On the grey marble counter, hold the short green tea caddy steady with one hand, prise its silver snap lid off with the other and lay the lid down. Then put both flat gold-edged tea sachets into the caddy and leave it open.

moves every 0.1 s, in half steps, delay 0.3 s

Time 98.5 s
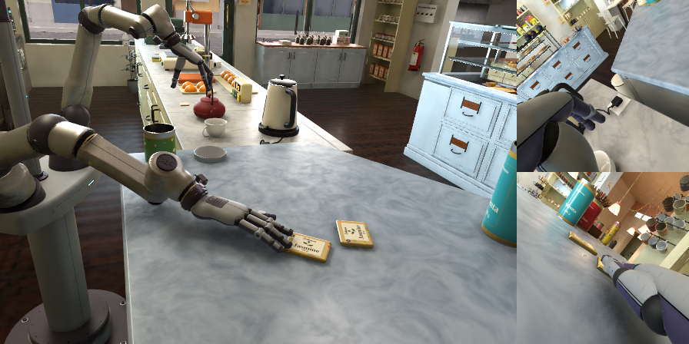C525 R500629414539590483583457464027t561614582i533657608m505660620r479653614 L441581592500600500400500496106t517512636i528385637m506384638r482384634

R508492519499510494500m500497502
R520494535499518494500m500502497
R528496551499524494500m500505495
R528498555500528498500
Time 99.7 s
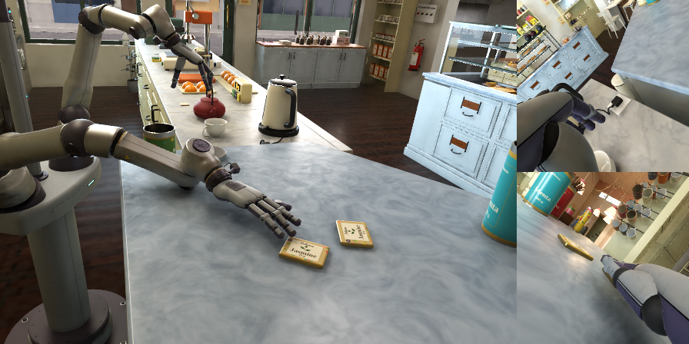C525 R509628428535588468565452441027t561614582i533657608m505660621r479653614 L441581592500600500400500496106t517512636i528385637m505384638r482384634

R500504502500504500500
R501508504500508500500
R501512506503506503500
R498514500505500505500
R495510495503490503500m500499501
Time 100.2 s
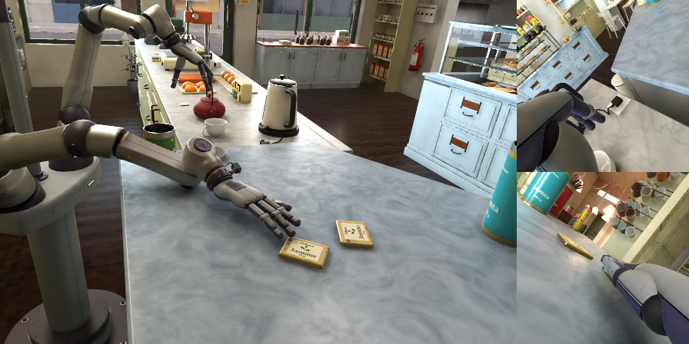C525 R509628428535588468564453439027t561614582i533657608m505660621r479653614 L441581592500600500400500496106t517512636i528385637m505384638r482384634

R489506486500482502500m500496504
R487504478500476502500m500494506
R490506472502472502500m500494506
R497508466502472500500m500493507
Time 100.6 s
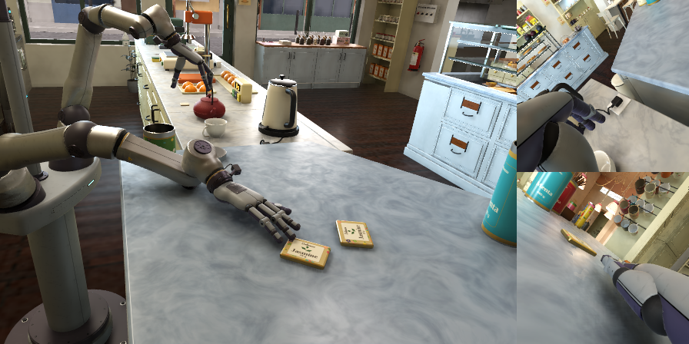C525 R508630428534589470567455441028t561614582i533657608m505662618r479653614 L441581592500600500400500496106t517512636i528385637m506384638r482384634

R503510467502474500500m500491508
R510508469502480498500m500490508
R514510472502486498500m500493506
R515510474500492500500m500495504
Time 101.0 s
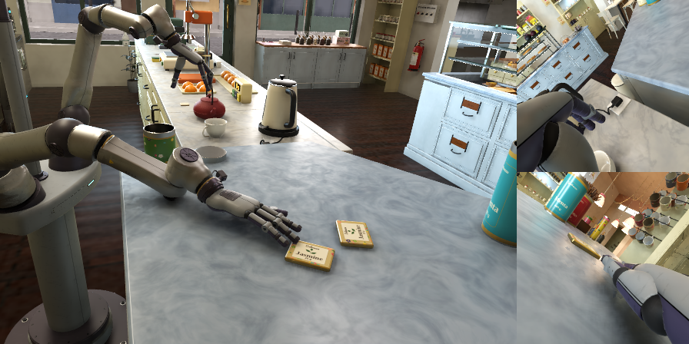C525 R508630421540589477578454457028t561614582i533657608m505661620r479653614 L441581592500600500400500496106t517512636i528385637m506384638r482384634

R514512489500494502500m500497502
R509512502m500499500
R506510507502498502500m500500499
Rm500498501
